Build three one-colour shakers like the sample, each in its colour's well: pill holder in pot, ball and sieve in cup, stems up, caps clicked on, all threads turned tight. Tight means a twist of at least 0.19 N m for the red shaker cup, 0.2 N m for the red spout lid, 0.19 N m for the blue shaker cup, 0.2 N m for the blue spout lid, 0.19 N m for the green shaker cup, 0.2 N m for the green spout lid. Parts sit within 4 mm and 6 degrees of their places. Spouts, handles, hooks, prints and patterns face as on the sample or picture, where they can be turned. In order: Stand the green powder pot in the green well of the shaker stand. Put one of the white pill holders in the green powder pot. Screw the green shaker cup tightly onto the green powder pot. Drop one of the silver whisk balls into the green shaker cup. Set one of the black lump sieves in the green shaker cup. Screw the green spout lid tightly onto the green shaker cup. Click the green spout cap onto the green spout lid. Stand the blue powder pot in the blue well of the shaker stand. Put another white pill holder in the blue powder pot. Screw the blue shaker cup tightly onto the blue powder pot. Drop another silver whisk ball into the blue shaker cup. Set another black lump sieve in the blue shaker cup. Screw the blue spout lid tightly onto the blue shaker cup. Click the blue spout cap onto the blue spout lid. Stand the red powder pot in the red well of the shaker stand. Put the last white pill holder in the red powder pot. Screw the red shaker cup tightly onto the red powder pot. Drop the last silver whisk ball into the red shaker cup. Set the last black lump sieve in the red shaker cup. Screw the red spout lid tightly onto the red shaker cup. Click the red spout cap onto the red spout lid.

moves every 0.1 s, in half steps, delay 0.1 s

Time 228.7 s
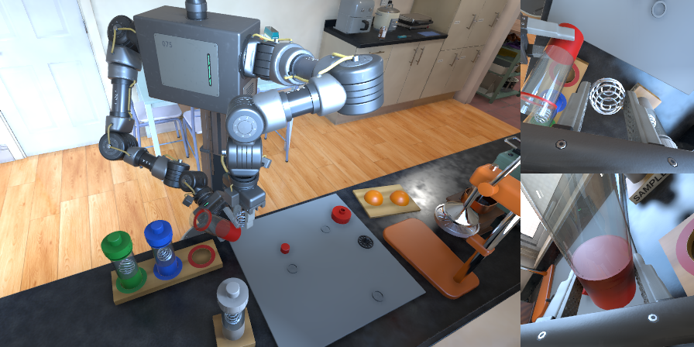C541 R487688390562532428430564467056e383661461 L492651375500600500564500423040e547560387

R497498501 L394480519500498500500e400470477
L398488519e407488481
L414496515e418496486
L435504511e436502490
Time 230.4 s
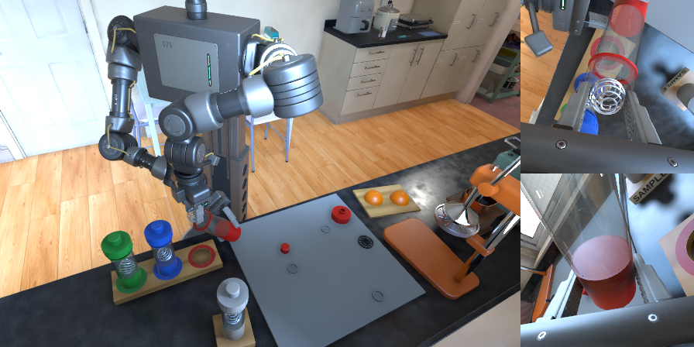C541 R487688390562532428430564467056e383661460 L465657380500600500565500424045e520562380

hold
L499498502
L500486500500494500500
R500500500 L504474502500488500500
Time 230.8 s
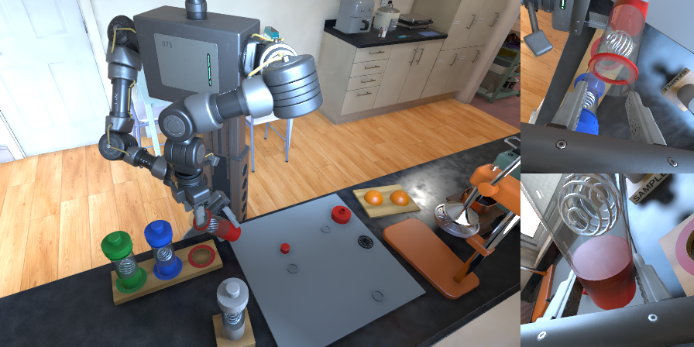C541 R487688391562531428430564467056e383661460 L464656380500600500567500426047e520561380

R493506497497500507500 L518472504500486500500
R484512492491500515500 L536476508500486500481
R474518485484500524500 L565486513500486500500
R467522480482500529500 L587496517500484500500
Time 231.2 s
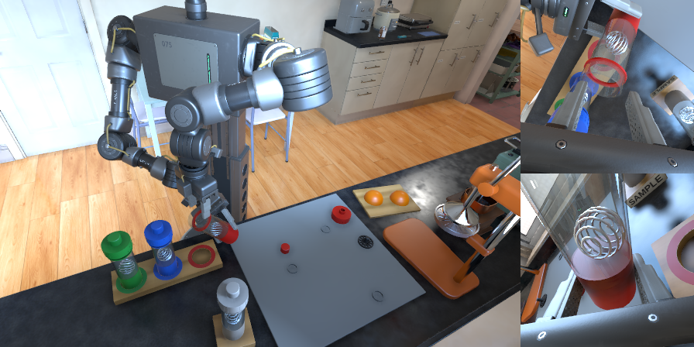C541 R484691389559533426424554464056e382660459 L472652381500600500574500433036e529559382

R465522477480500533500 L602506519500484500500e595504523
R461520475479500535500 L605512521500486500500e599506529
R459516474478500534500 L605516521500486500500
R459512474478500532500 L603516522501486498500
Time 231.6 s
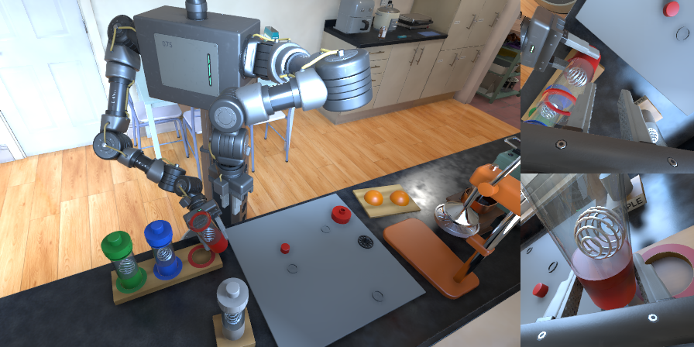C541 R476695383551535421414528457056e380658456 L494654385499600500581500442028e551561388

R458508476481500531500 L603520522501484498500
R460506477482500529500 L605522521501484498500
R469502481484502524500 L605524521500486500500
R481500489491502515500 L607526521500486500500e592532572
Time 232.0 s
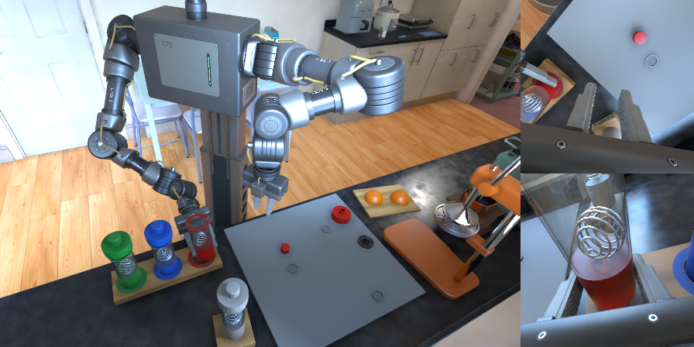C541 R467697379543535417411504456056e378655453 L516658389500600500587500451028e572568399

R493498497494500508500 L605528521500484500500
L601528521500484500500
R498498499 L601528521499486497500
L602530519499486497500
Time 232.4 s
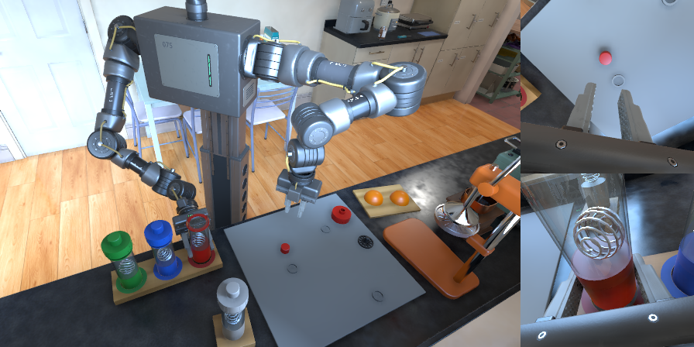C541 R467697378542534416410499455056e378655453 L539665393500600500592500461028e591577417

L600532518500486500500
L601534521500484500500
L601536521500484500500
Re500498500 L601538521499486497500e531522581
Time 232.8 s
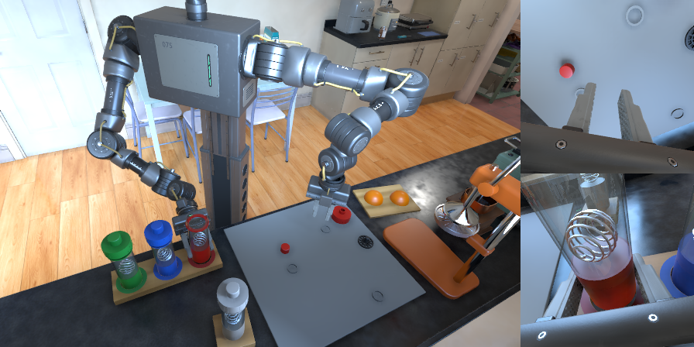C541 R466697378542534416410499455056e378655453 L561672397499600500596501472028e602587437

L600538518499486497500e523506568
L604542518499484497500
L600544518498484499500
L593546517500486500500
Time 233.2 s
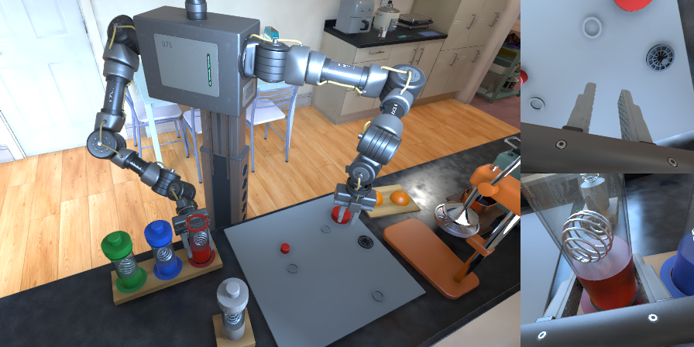C541 R466697378542534416410499455056e378655453 L582681401500600500598500482028e606588451

L587550517500484500500
L577554514498484499500
L559552510498486499500
L542544509499486497500
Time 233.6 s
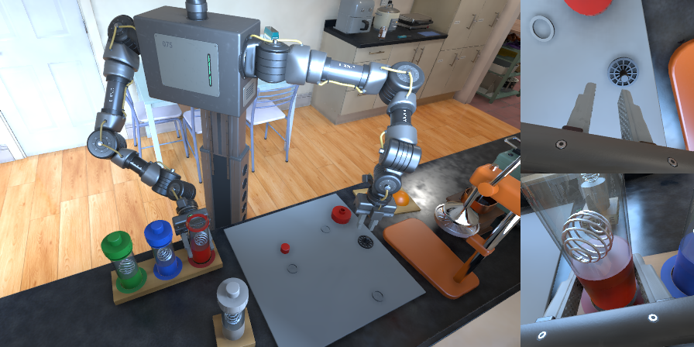C541 R467697378542534416410499455056e378655453 L599692404499600500600501494028e607588454

L524534505499484497500
L510524502500486500500
L502512501500492500500
hold
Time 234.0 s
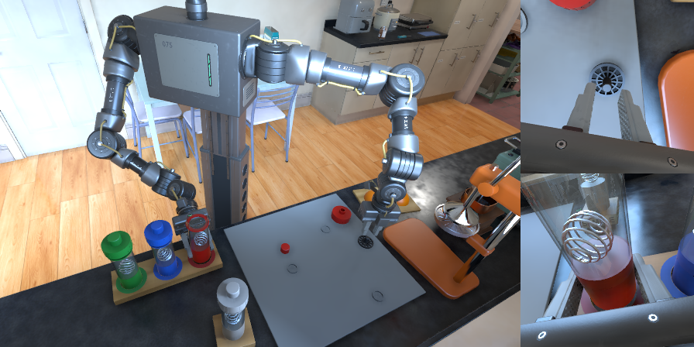C541 R466697378542534416410499455056e378655453 L602698404500600500600500503028e606589451

hold
hold
L500500500
R501500503 L499506497
R501504503 L499516497
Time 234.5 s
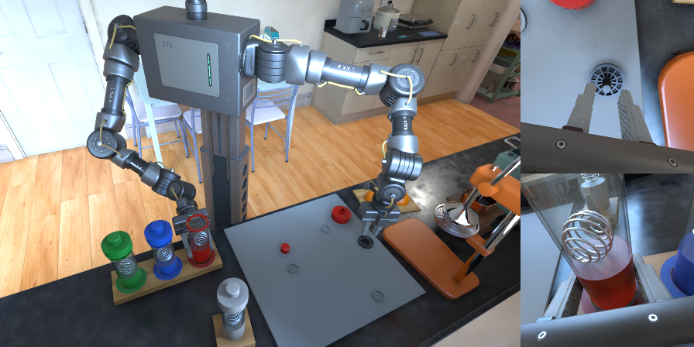C541 R467697378542534416410499455056e378655453 L602698404500600500600500503028e606589451

R501510503 L499524497
R500516500 L499528497e493496472
R500518500 L499526497e493494472
R499516502 L500520500e494498480
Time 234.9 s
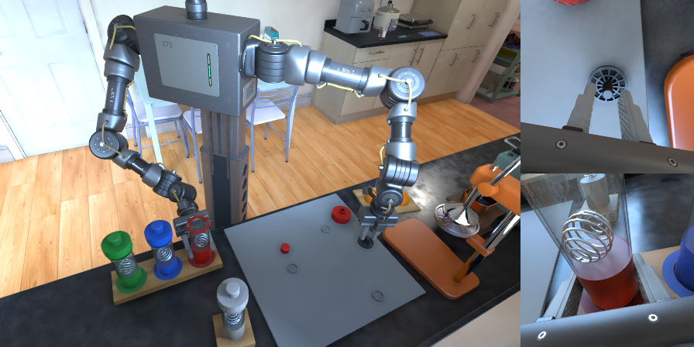C541 R467700378542534416410499455056e380656454 L602704403500600500600500503028e605588445

R499512502 L499512502e496500489
R499506502
hold
hold
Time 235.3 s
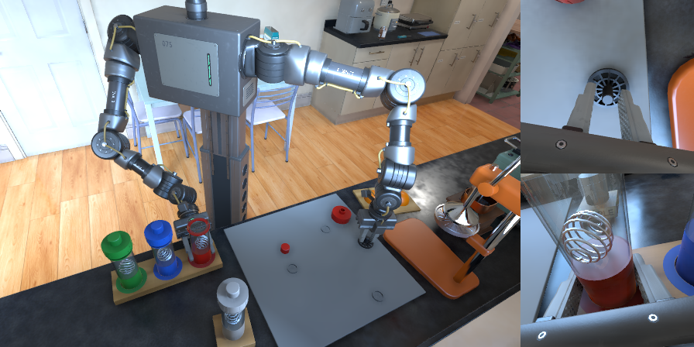C541 R467701378542534416410500455056e380656454 L602706403500600500600500503028e604588443

L500500500500500500481
hold
hold
hold
hold
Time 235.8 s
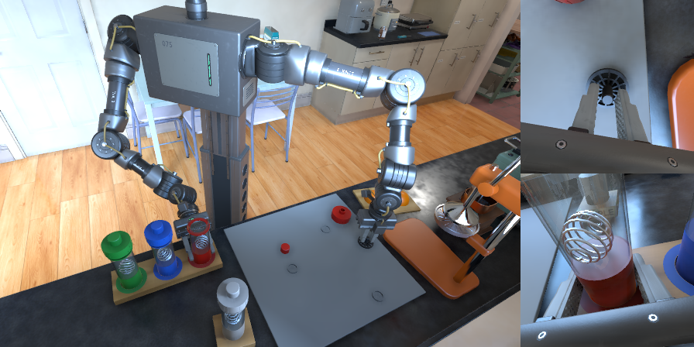C541 R467701378542534416410500455056e380656454 L602706403500600500600500503012e604588443

hold
L498492499
L498476499500500500496
L486462498500496500500
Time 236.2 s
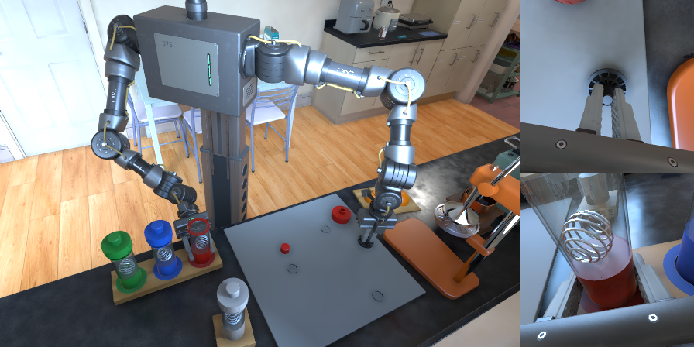C541 R467701378542534416410500455056e380656454 L602704403500600500600500503011e605588445

L465450495500488500500e508488521
L441444490500484500500
L420444487500484500500
L407446483500484500500
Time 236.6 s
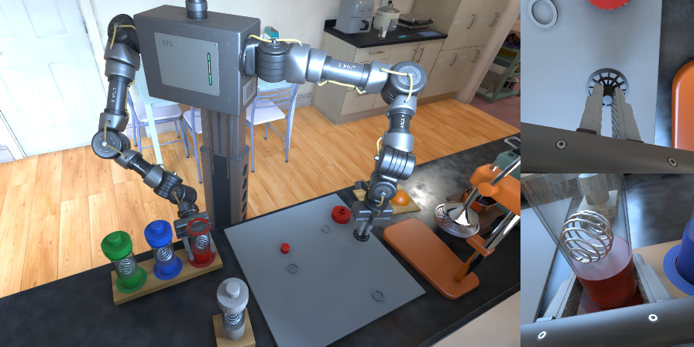C541 R467701378542534416410500456056e381656455 L591692402500600499599500513011e606586449

L401448480502482501500
L398452481502482501500
L398456481502484501500
L398458483502484501500
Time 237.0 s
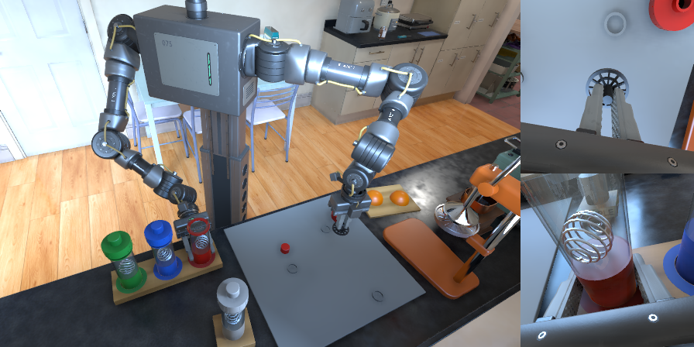C541 R467701378542534416410500456056e381656455 L569682398500600500597500525011e603586440

L396460482502482501500
L396462482500482500500
L397464480500484500500
L395464479500484500500
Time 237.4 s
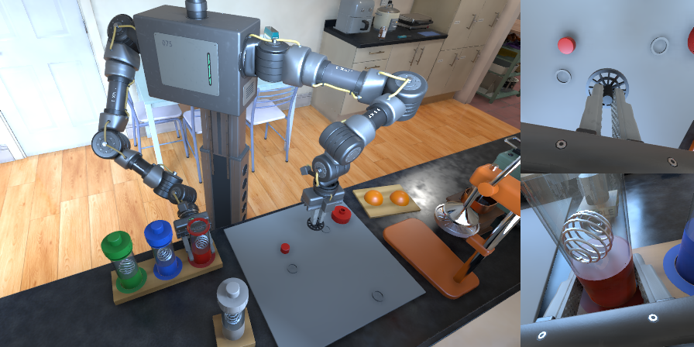C541 R467701378542534416410500456056e381656455 L547673394500600499593500537011e596586424

Re500502500 L392464480502482501500e434474405
L392466480502482501500e422454404
L395466479500482500500e413438408
L394468481500482500500e407440416
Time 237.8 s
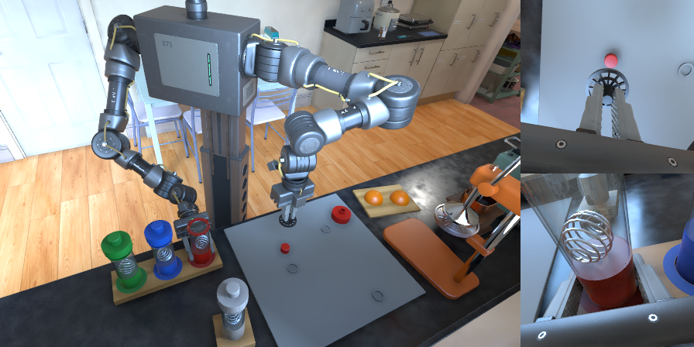C541 R467701378542534416410500456056e380656455 L524666390500600500588500548011e579577404

L394468481500482500500e401452425
L394470481502482501500e404466435
L392472480501482503500e398460445
L390476479499482502500e388454452
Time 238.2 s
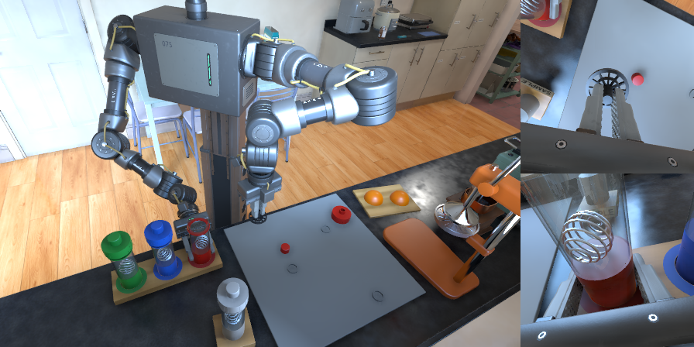C541 R467701378542534416410500456056e380656455 L502660386500600500580500560011e557568390

L392478480500484500500e391464460
L392480480500484500500e396478467
L397486480500484500500e402488474
L408494484499482502500e412496481
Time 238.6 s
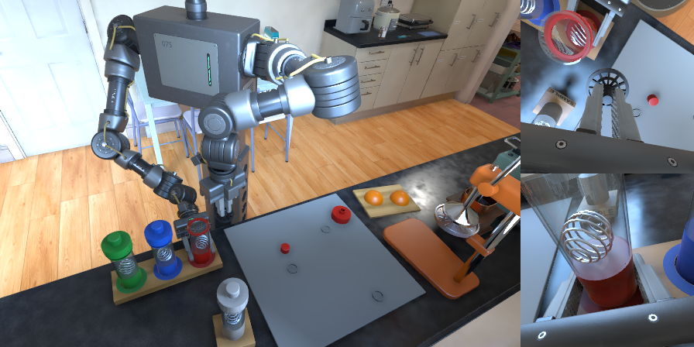C541 R467701378542534416410500456056e380656454 L479656382501600500572500569011e534562382

L425502487499482502500
L445508490499484502500
L468512494500484500500
L486512498500486500500
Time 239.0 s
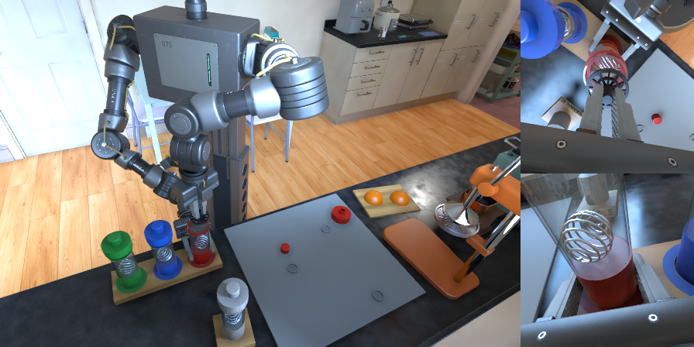C541 R467701378542534416410500456056e380656454 L466657380500600500563500578011e522563380

L496508498
L500504500
hold
hold
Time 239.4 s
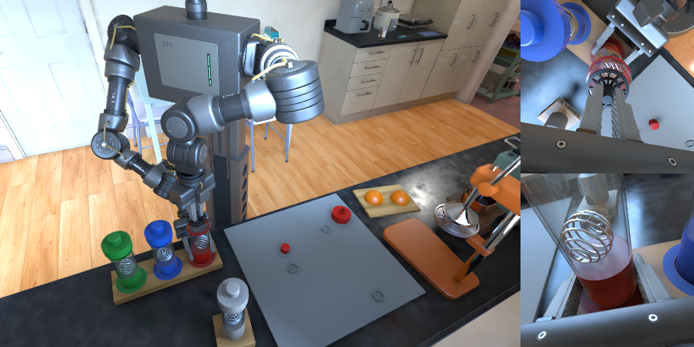C541 R467701378542534416410500456056e380656455 L466658380500600500560500580011e521564380

hold
L502506501
L503510504
L501512503
L500508500
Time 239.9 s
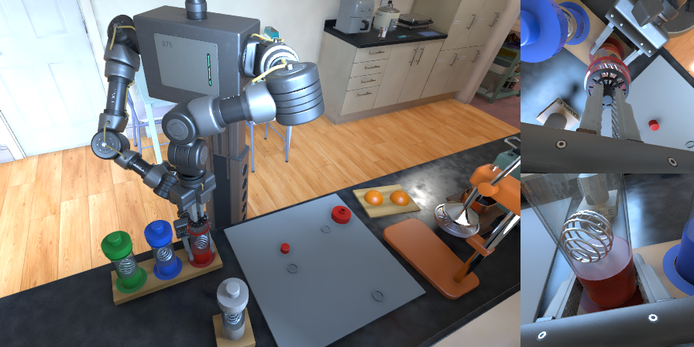C541 R467701378542534416410500456056e380656455 L466660381500600500561500580011e521566380

L500508500
L500510500
hold
hold
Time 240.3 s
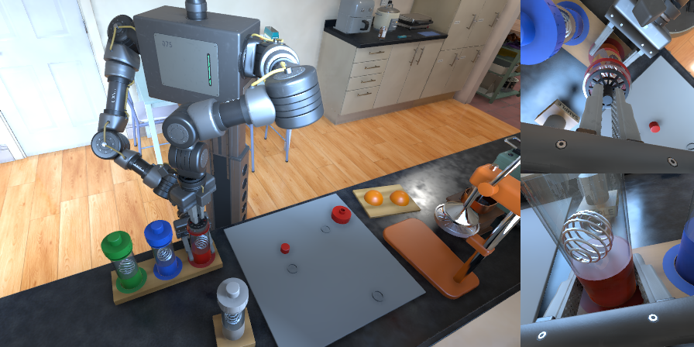C541 R467701378542534416410500455056e380656454 L466662381500600500561500580011e521567379

hold
L500512500
L500524500
L500522500
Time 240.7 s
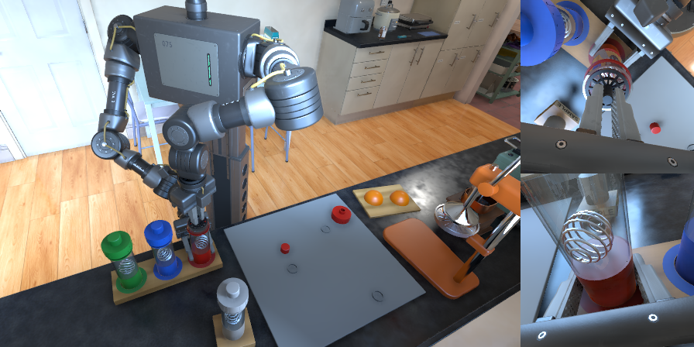C541 R467701378542534416410500456056e380656454 L466664381500600500561500580011e521569379

L500514500500500500510
L500506500500500500506
hold
hold
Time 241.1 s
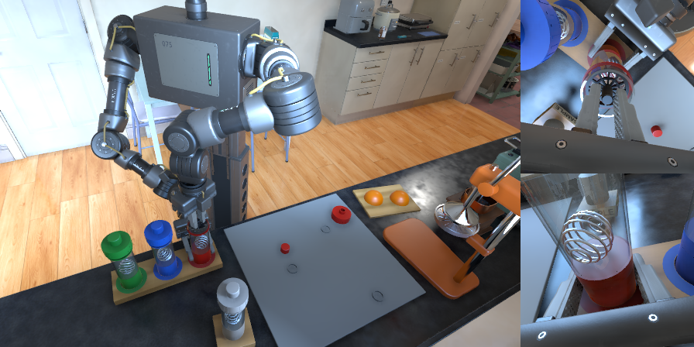C541 R467701378542534416410500456056e380656454 L466666381500600500561500580021e521570379

L500498500
L500486500500494500500
L502472501500488500500
L509466504500484500500
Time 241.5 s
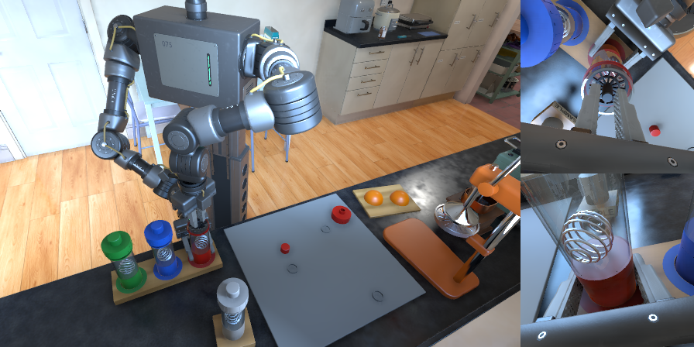C541 R467701378542534416410500455056e380656454 L466663381500600500557500582017e521568379

L522468510500484500540
L546478519500484500540e549480510
L570490530500484500540e567486514
L588500539500484500540
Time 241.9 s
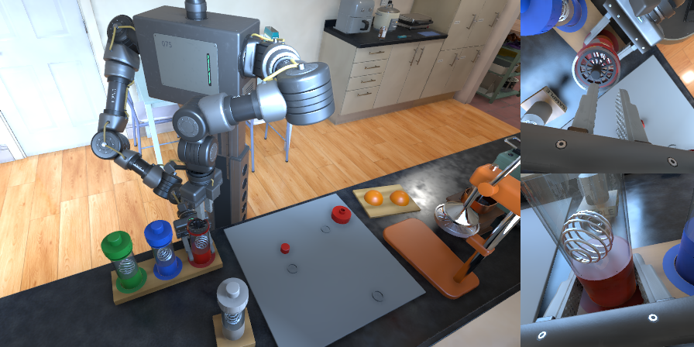C541 R467701378542534416410500455056e380656454 L475658385500600500547500588036e531564381

L597508543500486500540
L601514543500484500532
L601518543501484498500
L601520543501484498500
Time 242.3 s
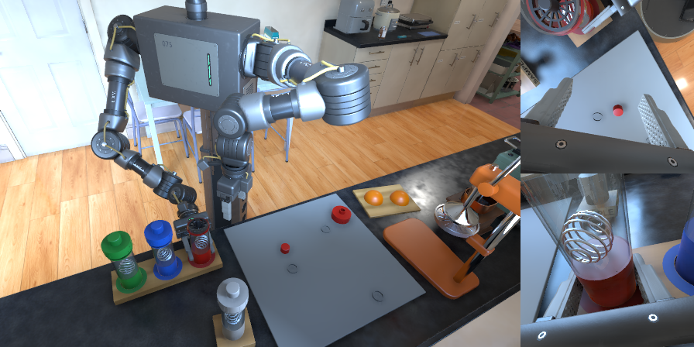C541 R467701378542534416410500455056e380656455 L496661394500600499536501593082e551568387

L599520544502484501500
L600524545502486501500e597524561
L599526544501486498500e599526566
L597526543501484498500e596536578
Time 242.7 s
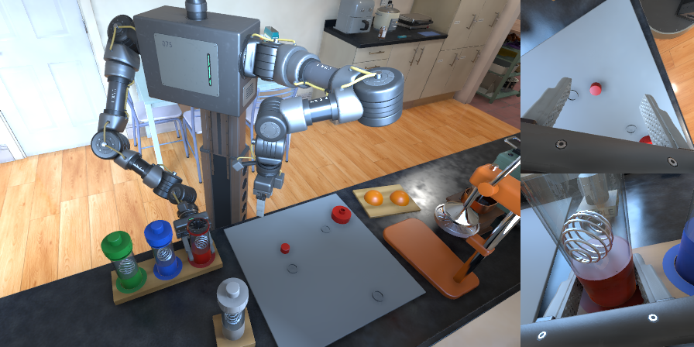C541 R467701378542534416410500455056e380656455 L518666403499600500526500597082e574574399

L595526542501484498500e599536591
L597528543500484500500
L598530541500484500500
L597532543500486500500
